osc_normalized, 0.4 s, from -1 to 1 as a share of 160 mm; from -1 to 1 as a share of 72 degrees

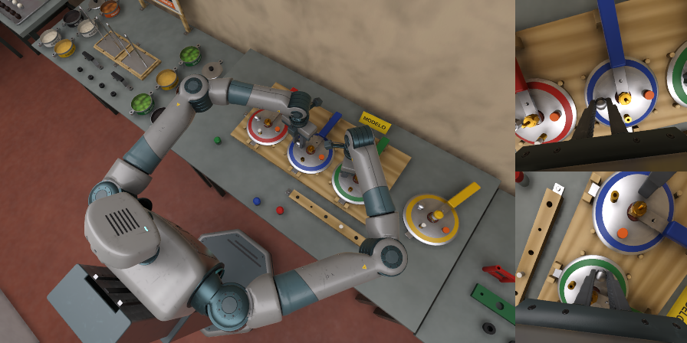R 668 -249 901, 0 0 -100, 95 32 0, 26. L 667 -37 900, 0 -1 -100, -10 -99 1, 25. Base. Camera 216 -344 1961, 22 32 -92, 61 -78 -12

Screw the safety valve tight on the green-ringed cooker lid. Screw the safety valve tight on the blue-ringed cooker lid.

[-0.001, 0.002, 0.000, 0.000, 0.000, 0.024, 1.00, 0.002, -0.002, 0.000, 0.006, -0.001, 0.035, 1.00, 0.000, 0.000, 0.000]
